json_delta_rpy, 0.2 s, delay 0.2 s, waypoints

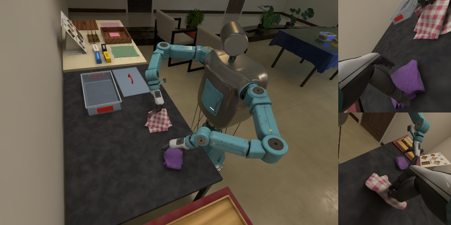R 504 -39 100, 0 -1 -100, 1 100 -1, 0, tips 15 37 124, 21 48 125, 3 45 124. L 523 261 65, -1 -1 -100, -86 51 0, 96, tips 15 12 123, 21 -104 125, 4 -105 126. Base. Camera 837 677 850, -36 -62 -69, -91 39 12

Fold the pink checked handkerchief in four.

{"right": {"position": {"x": 0.2, "y": -0.7, "z": 37.6}, "rotation": {"roll": 0.0, "pitch": 0.1, "yaw": 0.0}, "thumb": {"thumb_x": 3.4, "thumb_y": 28.0, "thumb_z": -12.8}, "index": {"index_x": -3.1, "index_y": -18.7, "index_z": -9.3}, "middle": {"middle_x": 2.2, "middle_y": -6.8, "middle_z": -3.8}}, "left": {"position": {"x": 0.0, "y": 0.6, "z": -35.0}, "rotation": {"roll": 0.0, "pitch": -0.1, "yaw": 0.0}, "thumb": {"thumb_x": 0.1, "thumb_y": 0.2, "thumb_z": 0.3}, "index": {"index_x": 0.0, "index_y": -1.6, "index_z": -0.2}, "middle": {"middle_x": 0.1, "middle_y": -0.2, "middle_z": 0.0}}, "base": {"forward": 0.1, "left": 0.5, "turn_left": 0.0}}
